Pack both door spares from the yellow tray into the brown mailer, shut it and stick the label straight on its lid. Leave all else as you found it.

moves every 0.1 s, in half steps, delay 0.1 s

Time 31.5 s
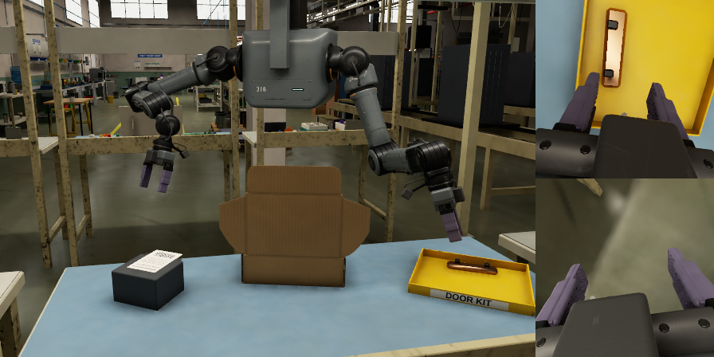C513 R401593624477594474425500567094e375522701 L621601532530594482463494407056e596568630

L504500502504496500500
hold
hold
hold
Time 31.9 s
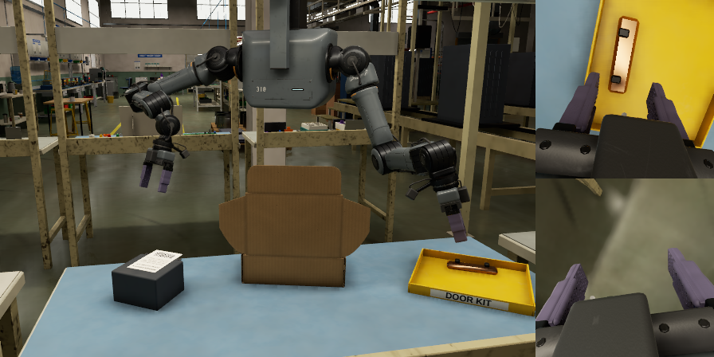C513 R401593624477594474425500567094e375523701 L621601532530594484465495407056e597568629

L504508498500500500494
L510516497
L520528495
L528542492
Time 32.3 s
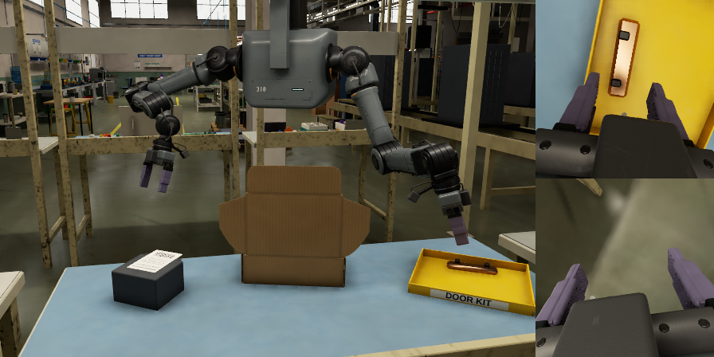C513 R401593624477594474425500567094e375523701 L624606531530594484465496407050e597567629

L530550492
L528552492498502500494
L522546493
L514538495500500500497
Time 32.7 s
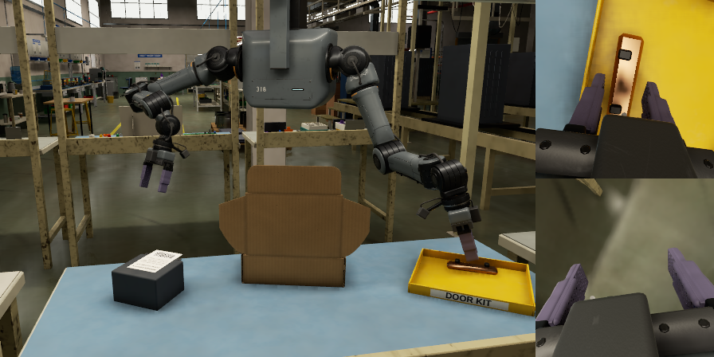C513 R401593624477594474425500567094e375523701 L630617529530594483464495407041e598567628

L508524497
L504514498
hold
hold
